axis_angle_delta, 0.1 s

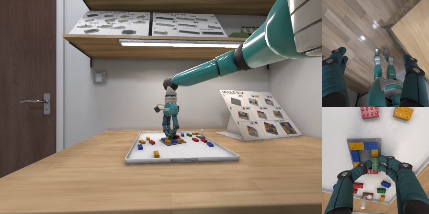R 483 -466 36, 1 -1 -100, 95 -32 1, 13, tips 0 -16 146, 12 14 147, -12 14 147. L 470 156 219, 0 0 -100, 0 -100 0, 126, tips 0 75 145, 12 -74 147, -12 -74 147. Base. Head -46 0. Camera 158 -65 162, 70 -72 0, -72 -70 0

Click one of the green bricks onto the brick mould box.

right gripper: 1.5; thumb: 0.0 -0.1 0.0; index: 0.0 0.2 0.0; middle: 0.0 0.2 0.0
left position: 0.0 0.0 0.0
base: 0.0 0.0 0.0
head: 0.1 0.0
